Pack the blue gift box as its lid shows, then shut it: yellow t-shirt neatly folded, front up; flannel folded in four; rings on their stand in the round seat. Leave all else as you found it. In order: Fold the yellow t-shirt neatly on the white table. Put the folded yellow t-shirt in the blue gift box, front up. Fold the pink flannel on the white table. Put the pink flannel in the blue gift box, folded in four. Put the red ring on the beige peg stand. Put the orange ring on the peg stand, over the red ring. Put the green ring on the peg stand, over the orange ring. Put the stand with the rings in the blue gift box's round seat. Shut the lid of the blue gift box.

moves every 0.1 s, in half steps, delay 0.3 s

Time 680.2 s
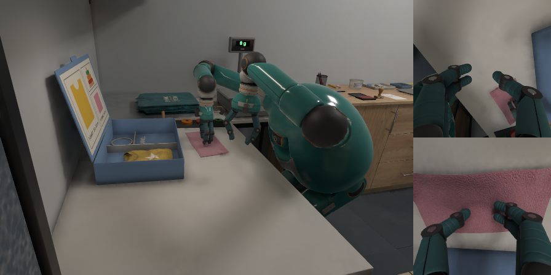C524 R502613509500600500531500405039t500471646i512528647m488528647e502554583 L531584446492600497403492524035t500527645i512474646m488474646e567549383

R500506500
R500508500
R500508500
R500508500
R500508500
R500508500
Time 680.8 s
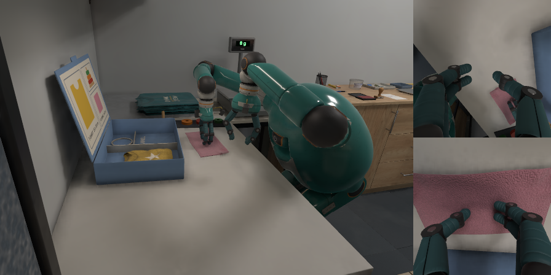C524 R502614509500600500531500405039t500471646i512528647m488528647e501555583 L531584446492600497403492524035t500527645i512474646m488474646e567549383

Rm500501500
hold
Ri500501500
hold
hold
R500506500m500501500
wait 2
Rt500505500i500496500m500496500
hold
Rt500505500i500496500
R500508500t500505500i500496500m500496500
Ri500496500
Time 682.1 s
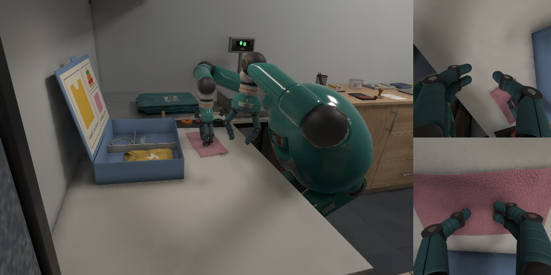C524 R502615509500600500531500405034t500474645i512525646m488525646e501555583 L531584446492600497403492524035t500527645i512474646m488474646e567549383

Rt500504500i500496500m500496500
Rt500504501i500496501m500496501
Rt500504501i500496501
Rt500504500i500496500m500496500
R498506501t500505500i500495500m500495500
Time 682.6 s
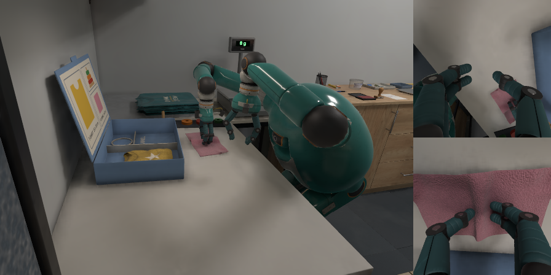C524 R502615509499600500531500405024t500480645i512521646m488521646e501555583 L531584446491600497403492524035t500527645i512474646m488474646e567549383

Rt500505500i500495500m500495500
Rt500504500i500496500m500496500
R501508502t500504500i500495500m500496500
Rt500505500i500495500m500495500
Ri500495500
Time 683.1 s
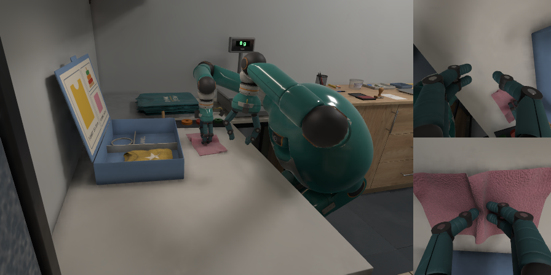C524 R502615509500600500532500405010t500487645i512514647m488514646e501555583 L531584446492600497403492524035t500527645i512474646m488474646e567549383

R500506500t500499500i500495500m500495500
Rt500497500i500495500m500495500
R500508500i500495500m500495500
Ri500495500m500495500
Ri500495500m500495500
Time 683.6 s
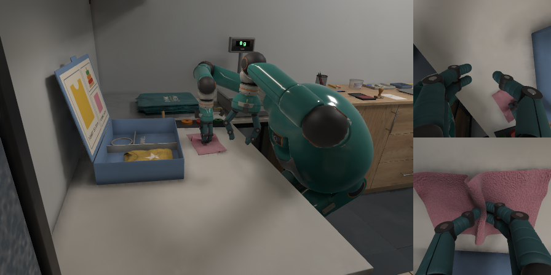C524 R502615509500600500532500405003t500489645i512509647m488509647e501555583 L531584446491600497403492524035t500527645i512474646m488474646e567549383

Ri500494500m500495500
R499508503t500505498i500495498m500496498
Rt500519492i500487493m500487493
Rt500529484i500479488m500479488
Rt500532481i500476486m500477486
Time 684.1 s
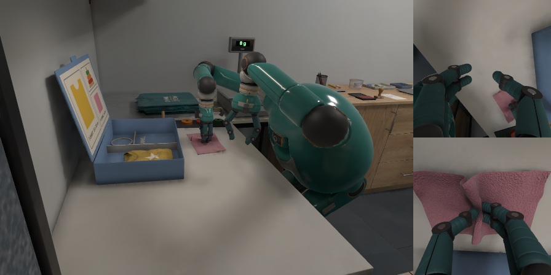C524 R502614509500600500532500405001t500486646i512504647m488503647e501555583 L531584446491600497403492524035t500527645i512474646m488474646e567549383

R500506500
hold
hold
R500508500
hold
hold
hold
R500506500
hold
hold
R500508500
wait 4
R500494500
R500488500
R500476500i500477486
R500464500
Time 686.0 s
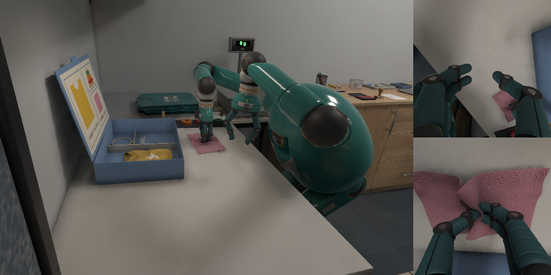C524 R502615509500600500532500405000t500488645i512503646m488502646e501555583 L531584446491600497403492524035t500527645i512474646m488474646e567549383

R500458500
R500460500
R498462501
R498462501
R498462501
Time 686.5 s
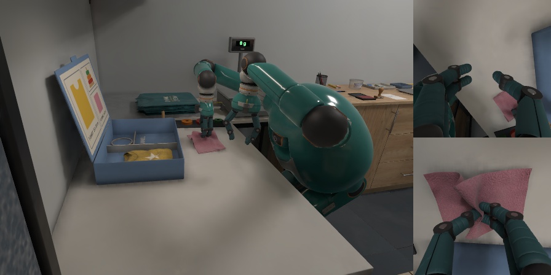C524 R502606509500600500532500405000t500489645i512503646m488502646e502551583 L531584446492600497403492524035t500527645i512474646m488474646e567549383

R500464500
R500464500e508478498
R498464501
R495466503499502503500
R490468503
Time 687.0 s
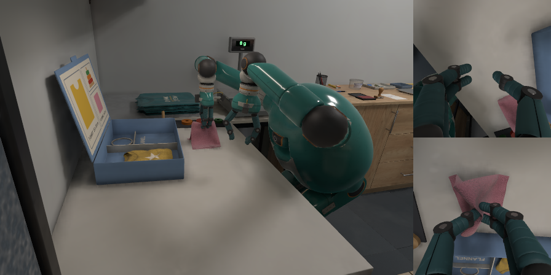C524 R502597509500600500532500405000t500489645i512503646m488502646e503548583 L531584446492600497403492524035t500527645i512474646m488474646e567549383

R486468508499504503500
R482468510500504504500
R479468511500504504500
R477470512497504504500
R473472513497504504500
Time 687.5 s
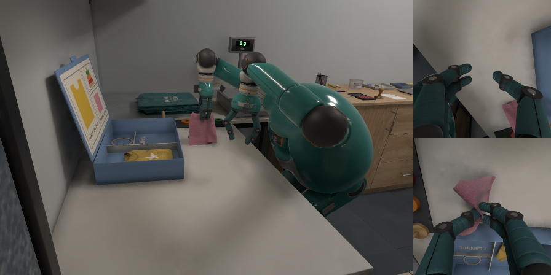C524 R500588510498600499530500405000t500489645i512503646m488502646e505544583 L531584446492600497403492524035t500527645i512474646m488474646e567549383

R473472513500502504500
R477478512500502504500
R482484510
hold
R498498501
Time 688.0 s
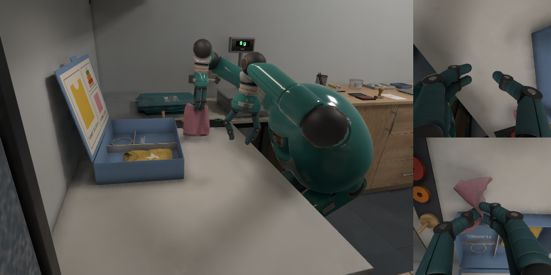C524 R494580513495600498527500404000t500489645i512503646m488502646e507542585 L531584446492600497403492524035t500527645i512474646m488474646e567549383

R500500500
hold
hold
hold
hold
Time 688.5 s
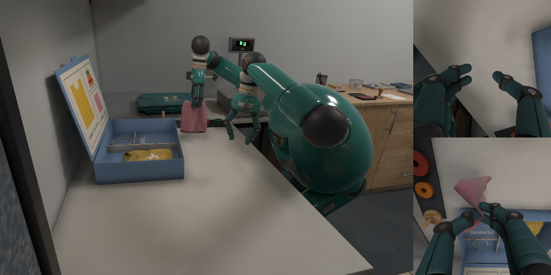C524 R491577515493600498526500404000t500489645i512503646m488502646e507542585 L531584446492600497403492524035t500527645i512474646m488474646e567549383

hold
hold
hold
hold
hold
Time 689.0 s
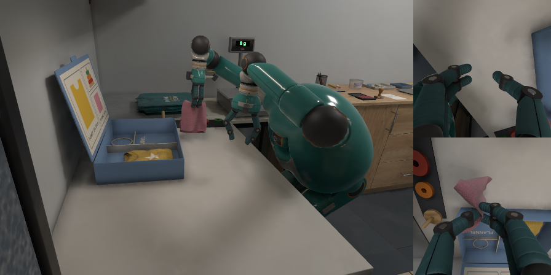C524 R491577515493600498526500404000t500489645i512503646m488502646e507542585 L531584446492600497403492524035t500527645i512474646m488474646e567549383

hold
hold
hold
hold
hold
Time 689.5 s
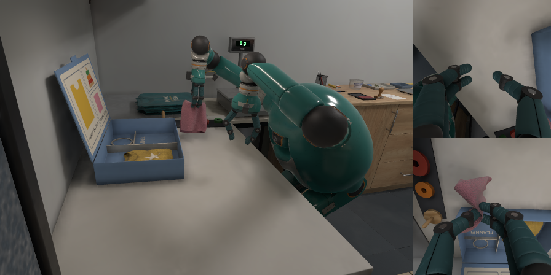C524 R491577515493600498526500404000t500489645i512503646m488502646e507542585 L531584446492600497403492524035t500527645i512474646m488474646e567549383

hold
hold
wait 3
R496494509498502501500
R491488521499504503500
R487482534500504504500e514492526
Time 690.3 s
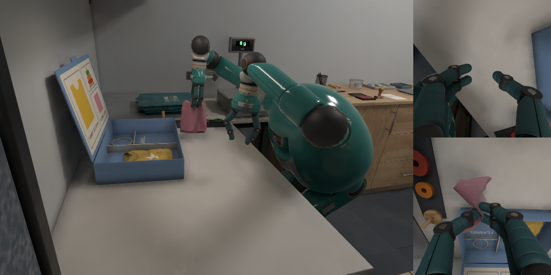C524 R491577515493600498526500404000t500489645i512503646m488502646e507542585 L531584446492600497403492524035t500527645i512474646m488474646e567549383

R482476542500504504500
R478476544498506505500
R474478541498506505500
R474482537498506505500
R472486533498506505500
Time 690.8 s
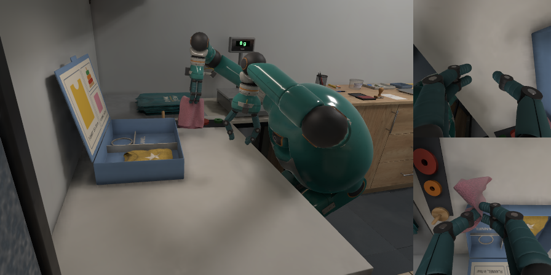C524 R488573523490600498523500403000t500489645i512503646m488502646e510541592 L531584446492600497403492524035t500527645i512474646m488474646e567549383

R471492531501504506500
R470496528500504504500
R464498526500504504500
R459500525500502504500
R456502524e503500505
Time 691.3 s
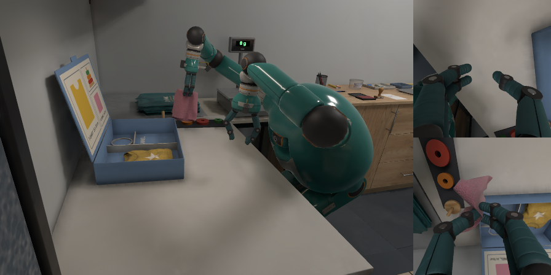C524 R481569531486599497518500402000t500489645i512503646m488502646e512542597 L531584446492600497403492524035t500527645i512474646m488474646e567549383

R453502523499500503500
R450500520
R446502518500500504500
R446504513500500504500
R451504511
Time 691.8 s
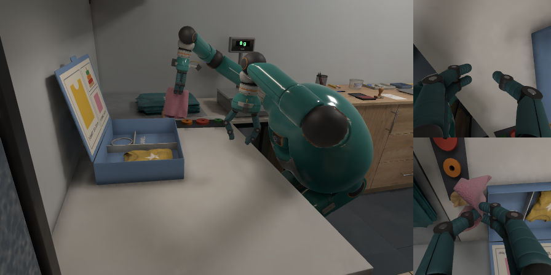C524 R470569538483598497517500401000t500489645i512503646m488502646e513543599 L531584446491600497403492524035t500527645i512474646m488474646e567549383

R454504504499500503500
R457506500
R459516495500500500500
R459528491503500496500
R463536486502500495500
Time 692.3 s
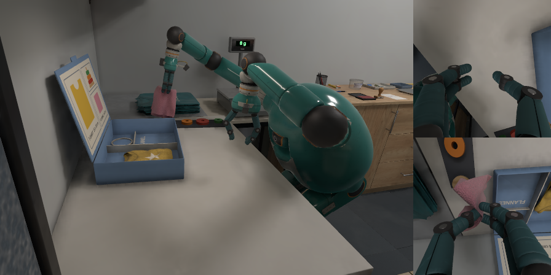C524 R455570542481598496517500401000t500489645i512503646m488502646e509545594 L531584446492600497403492524035t500527645i512474646m488474646e567549383

R471540484501500493500
R482538480503500494500e487506471
R496534475507500496500
R504528466508500498500
R508528459510500497500
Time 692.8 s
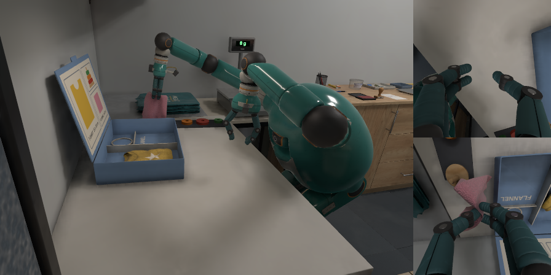C524 R446579539486599498517500401000t500489645i512503646m488502646e505548586 L531584446492600497403492524035t500527645i512474646m488474646e567549383

R507526455509500495500
R508526452509500495500
R507526455508502498500
R508524457508502498500
R508524457508500498500
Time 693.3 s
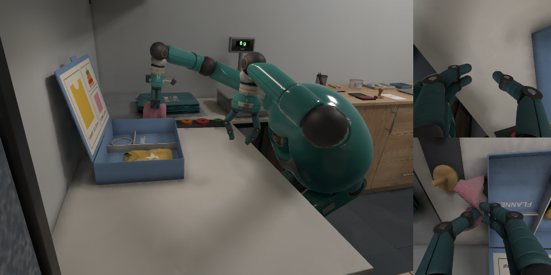C524 R447586530489599505517507402000t500489645i512503646m488502646e502549578 L531584446492600497403492524035t500527645i512474646m488474646e567549383

R508524459508500498500
R505520468
R505514475504500498500
R502506487e501496486
R502502495
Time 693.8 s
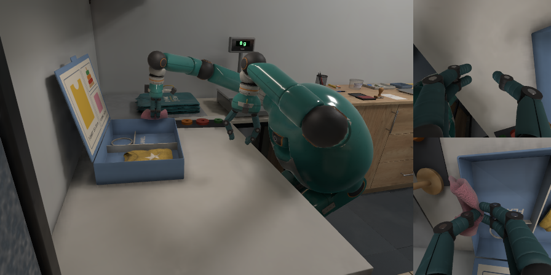C524 R449593517492599513517515403000t500489645i512503646m488502646e499552565 L531584446492600497403492524035t500527645i512474646m488474646e567549383

hold
hold
hold
hold
hold
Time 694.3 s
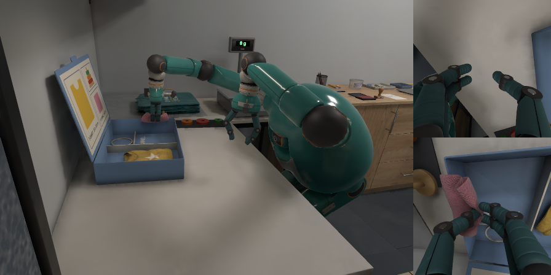C524 R449595515492599514517516403000t500489645i512503646m488502646e499551563 L531584446492600497403492524035t500527645i512474646m488474646e567549383

hold
R501502493
R501504486502500499500
R504508478504500498500
R505512472505500497500
